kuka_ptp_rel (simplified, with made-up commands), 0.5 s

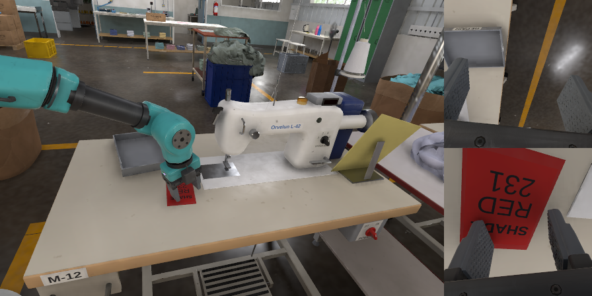R joints -2 67 53 -23 51 90, 856 -240 824, 18 4 -98, 95 24 18, 59. L joints -19 25 84 -19 78 14, 617 201 1192, 0 0 -100, 18 98 0, 94. Camera 682 -770 1281, 40 77 -49, 90 -42 9

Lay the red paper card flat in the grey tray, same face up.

R: PTP_REL {A1 -2.62, A2 6.00, A3 -12.62, A4 1.83, A5 16.53, A6 15.56}
R: GRIP(87.2)
